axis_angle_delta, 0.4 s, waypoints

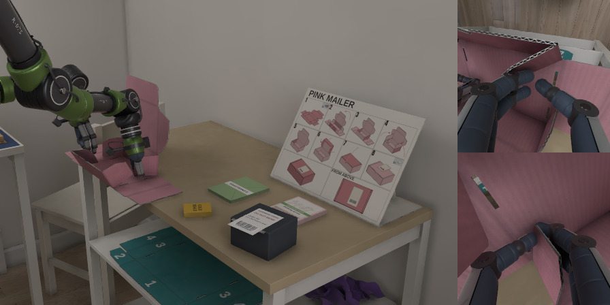R 574 -13 818, 29 26 -92, 35 87 35, 0, tips 0 -3 141, 12 9 147, -12 9 147. L 508 180 857, 5 -41 -91, 8 91 -40, 3, tips 0 11 146, 12 -8 146, -12 -10 146. Base. Camera -295 -1386 1481, 63 70 -35, 74 -67 0

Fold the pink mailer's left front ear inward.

right position: -0.1 0.0 -1.0; rotation: -0.48 0.87 0.14 0.7; gripper: 0.0; thumb: 0.0 1.2 -0.5; index: 0.0 -1.8 -0.8; middle: 0.0 -1.6 -0.6
left position: -1.4 -2.0 -0.9; rotation: -0.05 1.00 0.00 1.5; gripper: 0.4; thumb: 0.0 0.1 0.0; index: 0.0 -0.3 0.1; middle: 0.0 0.0 0.0
base: 0.0 0.0 0.0
